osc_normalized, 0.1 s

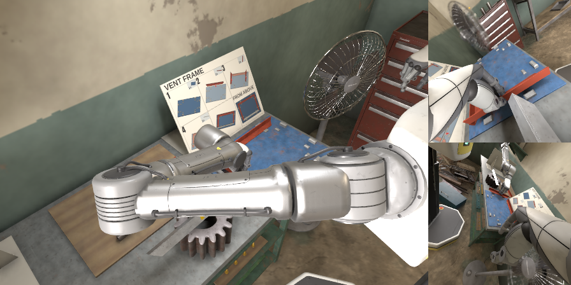R 346 -432 263, 0 0 -100, 31 95 0, 31, tips 13 18 134, 16 83 136, 7 47 80, -11 44 71. L 466 178 62, -1 0 -100, -24 97 0, 0, tips 17 -44 134, 26 -57 135, 7 -58 135, -11 -47 61. Base. Camera -77 603 834, 63 -38 -68, -52 -86 0

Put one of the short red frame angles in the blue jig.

[0.000, 0.000, 0.000, 0.000, 0.000, 0.000, 0.39, 0.000, 0.000, 0.000, 0.000, 0.000, 0.000, 0.000, 0.000, 0.000, 0.000, 0.000, 0.000, -0.002, -0.001, -0.028, 0.000, 0.000, 0.000, 0.99, 0.000, 0.000, 0.000, 0.000, 0.000, 0.000, 0.000, 0.000, 0.000, 0.000, 0.000, 0.000, 0.000, 0.000, 0.000]
